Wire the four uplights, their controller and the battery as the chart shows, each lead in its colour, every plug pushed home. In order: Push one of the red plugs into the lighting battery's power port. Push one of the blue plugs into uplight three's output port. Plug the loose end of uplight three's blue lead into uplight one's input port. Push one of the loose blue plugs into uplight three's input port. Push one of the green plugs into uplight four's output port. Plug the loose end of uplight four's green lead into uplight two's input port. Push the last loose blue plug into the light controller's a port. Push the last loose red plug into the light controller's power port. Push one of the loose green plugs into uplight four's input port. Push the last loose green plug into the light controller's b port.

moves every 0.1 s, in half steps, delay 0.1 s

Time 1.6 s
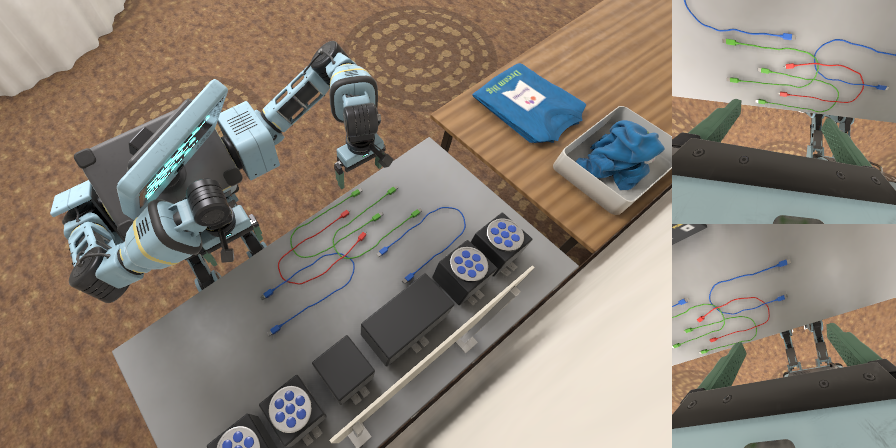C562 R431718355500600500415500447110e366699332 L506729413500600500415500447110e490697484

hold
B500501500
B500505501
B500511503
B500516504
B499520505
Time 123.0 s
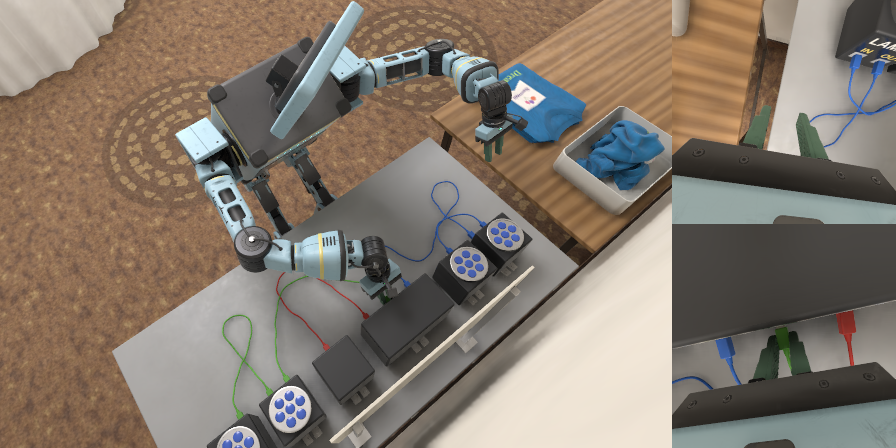C562 R526794345521594472420500440015e437738363 L616767455520594473421500439036e578739537

hold
hold
R505502491
R498502499
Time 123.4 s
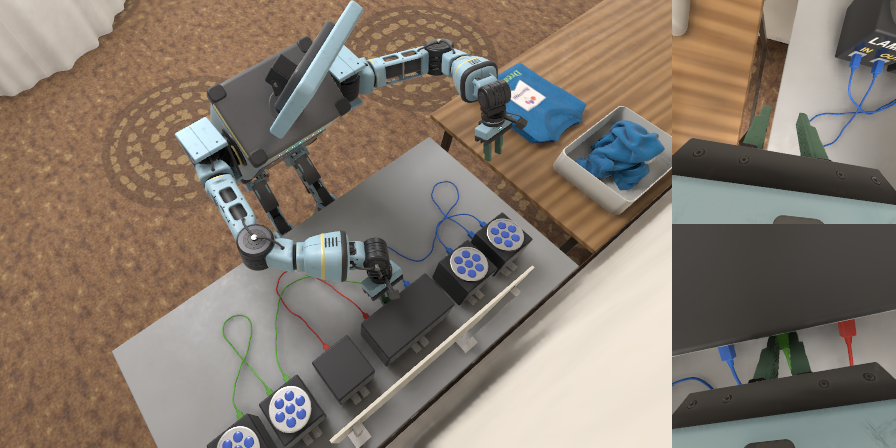C562 R526794345520594473420500439015e439738364 L616767455521594473421500439036e578739537

R497502500
R499502502
hold
hold
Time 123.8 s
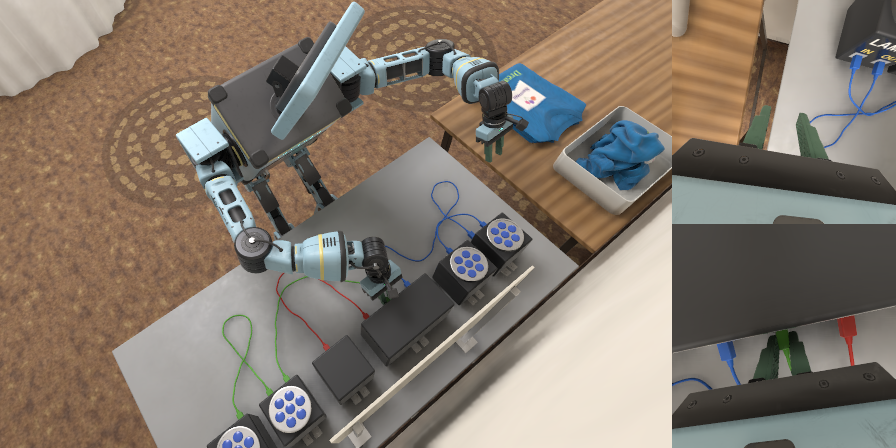C562 R526794345522593471420500440015e437738363 L616767455520594473421499439036e578739537

R499502502500500500521
hold
hold
hold
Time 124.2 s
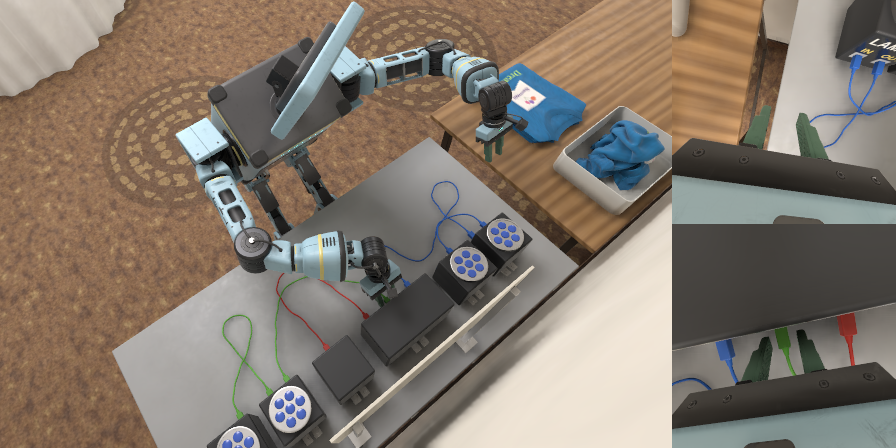C562 R526794345522593471420500440036e437738362 L616767455520594473421500439036e578739537

R500496500
R497480503
R492460509
R484438521e484462494
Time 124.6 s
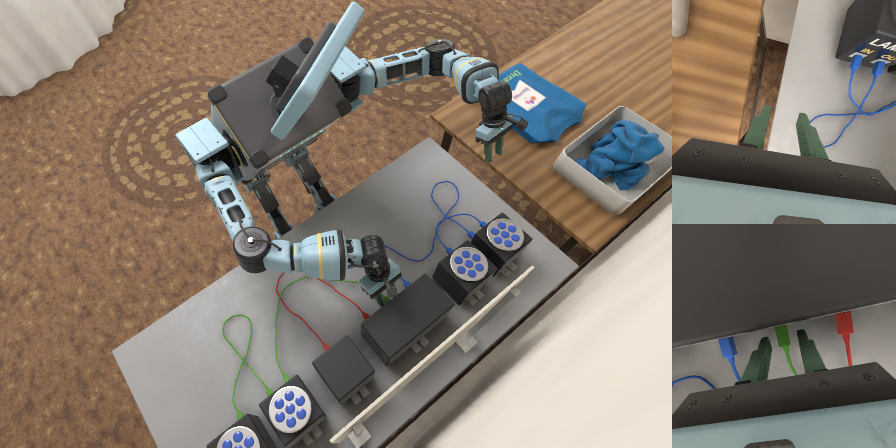C562 R525791345522593471420500440036e436738362 L616767455520594473421499439036e578739537

R475428531502500501500e477452493
R466430545
R460436555
R457446555502500501500
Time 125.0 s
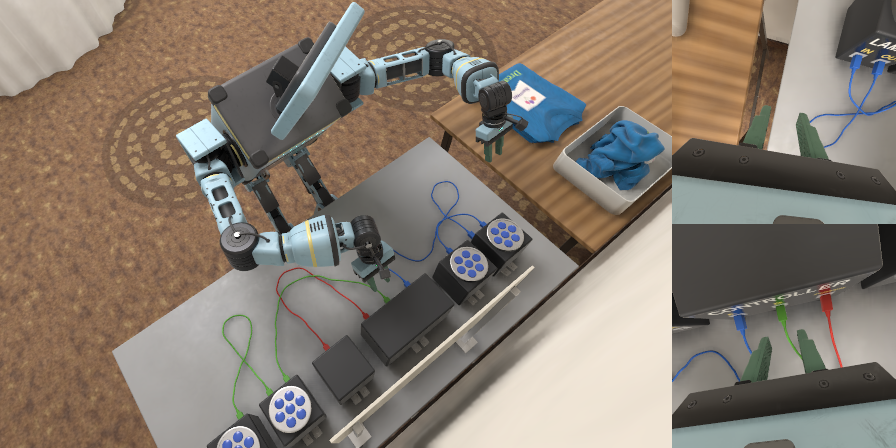C562 R519776354522593471420500439036e431729361 L616767455520594473421499439036e578739537

R458456554
R469472542503500503500
R479482530e487482499
R490492515
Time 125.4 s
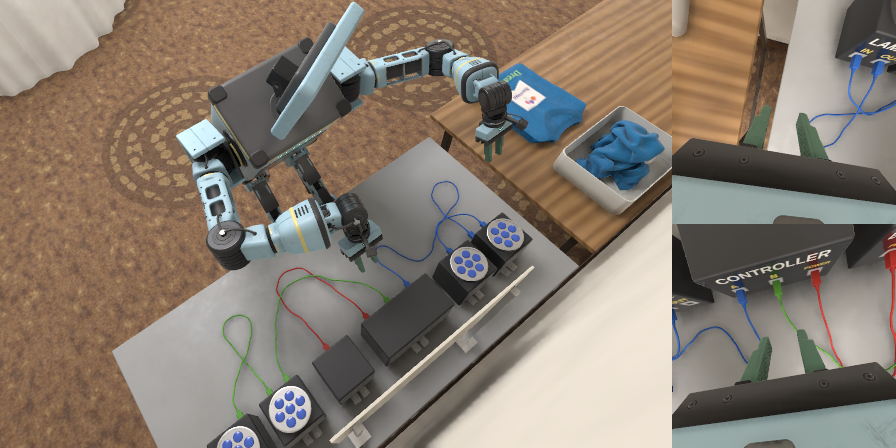C562 R511768364521594472421500439036e425723359 L616767455520594473421499439036e578739537

hold
R500500500
hold
hold
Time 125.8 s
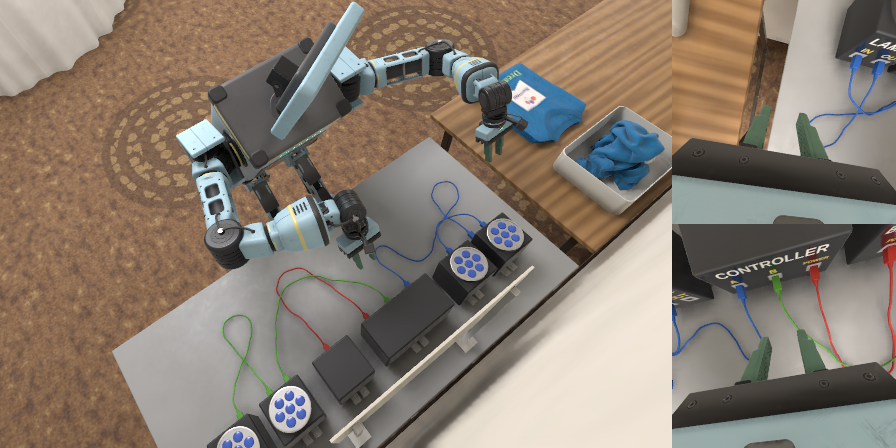C562 R510767365521594473420500439036e425722359 L616767455520594473421499439036e578739537

hold
hold
hold
hold
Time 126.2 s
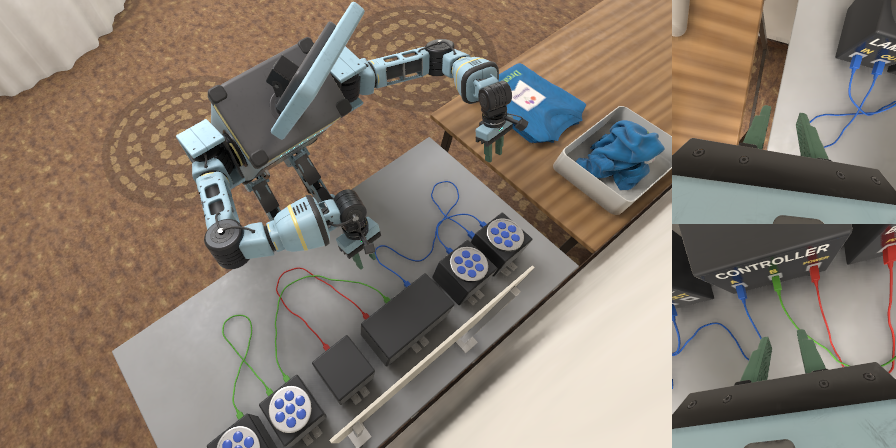C562 R510767365521594473420500439036e425722359 L616767455520594473421500439036e578739537

done
